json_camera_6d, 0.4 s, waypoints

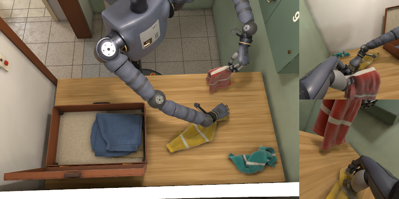R 426 68 1427, 27 16 95, 76 -64 -11, 24, tips 16 29 124, 21 67 126, 4 68 126, -13 66 122, -29 68 110. L 440 -171 1271, -41 52 75, -22 -85 47, 3, tips 14 -33 124, 22 -50 126, 2 -53 128, -13 -44 120, -28 -49 109. Base. Camera 1402, -2 -35 -94
{"right": {"position": [0.426, 0.068, 1.427], "rotation": [-0.589, -0.752, 0.295, 0.762, -0.639, -0.107], "gripper": 0.024, "thumb": [0.016, 0.029, 0.124], "index": [0.021, 0.067, 0.126], "middle": [0.004, 0.068, 0.126], "ring": [-0.013, 0.066, 0.122], "little": [-0.029, 0.068, 0.110]}, "left": {"position": [0.440, -0.171, 1.271], "rotation": [-0.884, -0.028, -0.467, -0.222, -0.853, 0.473], "gripper": 0.003, "thumb": [0.014, -0.033, 0.124], "index": [0.022, -0.050, 0.126], "middle": [0.002, -0.053, 0.128], "ring": [-0.013, -0.044, 0.120], "little": [-0.028, -0.049, 0.109]}, "base": [0.000, 0.000, 0.000]}

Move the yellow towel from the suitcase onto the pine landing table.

{"right": {"position": [0.427, 0.070, 1.428], "rotation": [-0.589, -0.752, 0.296, 0.762, -0.639, -0.107], "gripper": 0.035, "thumb": [0.015, 0.020, 0.124], "index": [0.021, 0.071, 0.125], "middle": [0.004, 0.072, 0.125], "ring": [-0.012, 0.071, 0.121], "little": [-0.028, 0.074, 0.109]}, "left": {"position": [0.439, -0.171, 1.271], "rotation": [-0.884, -0.027, -0.467, -0.224, -0.852, 0.473], "gripper": 0.000, "thumb": [0.021, -0.080, 0.099], "index": [0.017, -0.023, 0.111], "middle": [0.005, -0.035, 0.117], "ring": [-0.012, -0.042, 0.119], "little": [-0.028, -0.050, 0.109]}, "base": [0.000, 0.000, 0.000]}
